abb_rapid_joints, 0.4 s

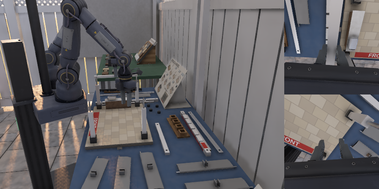R joints 24 5 -24 118 -16 43 -47, 258 -458 987, 0 1 -100, 15 -99 -1, 35. L joints -27 42 9 96 -27 57 23, 427 -19 1006, 1 0 -100, -49 -87 0, 21. Torso joints 576. Base. Camera -249 -1385 1428, 51 78 -35, 83 -55 -2
T_ROB_R: MoveAbsJ [24.3,5.3,-24.3,118.1,-16.0,43.4,-46.7], vmax, fine, tool0;
T_ROB_R: g_MoveTo 35.3;
T_ROB_L: MoveAbsJ [-27.2,42.3,8.8,95.6,-27.2,57.1,23.0], vmax, fine, tool0;
T_ROB_L: g_MoveTo 21.2;
Set_torso [576.5];
Set_base [0.0,0.0,0.0];

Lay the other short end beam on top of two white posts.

T_ROB_R: MoveAbsJ [26.2,23.9,-16.8,98.5,-11.5,45.6,-66.6], vmax, fine, tool0;
T_ROB_L: MoveAbsJ [-37.2,44.0,10.8,88.6,-24.0,64.7,31.8], vmax, fine, tool0;
T_ROB_L: g_MoveTo 0.3;
Set_base [-0.1,0.1,0.0];
